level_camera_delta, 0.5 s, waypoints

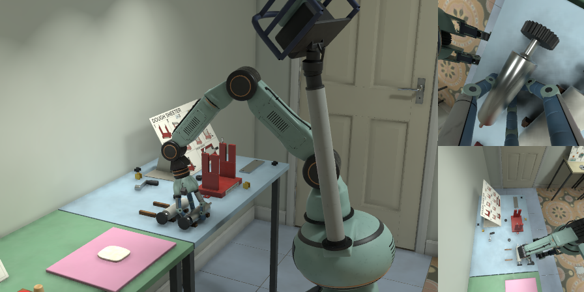R -94 816 1770, 27 95 -14, -84 30 45, 32, tips 0 -34 154, 15 11 146, -15 11 146. Base. Camera 835, 0 30 95, 100 1 0

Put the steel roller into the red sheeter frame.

R499490502500500500485t500513498i501493500m499494499 B500500500
